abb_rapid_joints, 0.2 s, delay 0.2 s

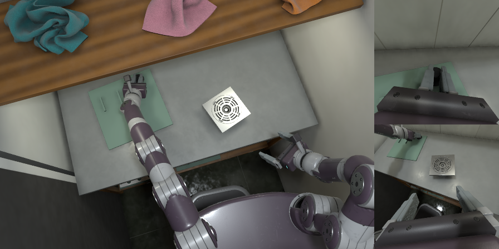R joints 20 -16 45 145 118 39 9, 306 -145 247, 56 39 -73, 58 -82 0, 94. L joints 17 99 0 34 104 25 58, 751 302 33, 82 -18 -54, -22 -98 1, 18. Torso joints 826. Base. Camera 162 193 1356, 24 -5 -97, -19 -98 0
T_ROB_R: MoveAbsJ [20.2,-16.4,44.7,144.6,117.5,39.4,9.1], vmax, fine, tool0;
T_ROB_R: g_MoveTo 94.0;
T_ROB_L: MoveAbsJ [16.9,99.1,0.1,33.8,103.8,25.2,58.1], vmax, fine, tool0;
T_ROB_L: g_MoveTo 18.3;
Set_torso [826.4];
Set_base [0.0,0.0,0.0];

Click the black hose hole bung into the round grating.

T_ROB_R: MoveAbsJ [20.3,-16.4,44.7,144.6,117.5,39.4,9.1], vmax, fine, tool0;
T_ROB_L: MoveAbsJ [17.2,93.7,2.4,37.9,103.7,26.7,56.8], vmax, fine, tool0;
T_ROB_L: g_MoveTo 0.0;
Set_base [-0.1,-0.1,0.0];
